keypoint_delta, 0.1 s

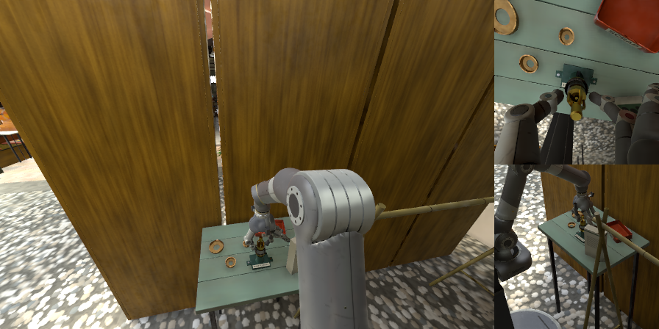R 63 651 539, 0 100 0, 95 0 32, 46, tips 0 -36 176, 30 123 159, 0 33 178, -30 125 157. Base. Camera 775, 0 42 91, 100 0 0

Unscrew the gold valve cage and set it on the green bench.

R500499500519500506481500495t500513500i500503497m500487500r500500500 B500500500
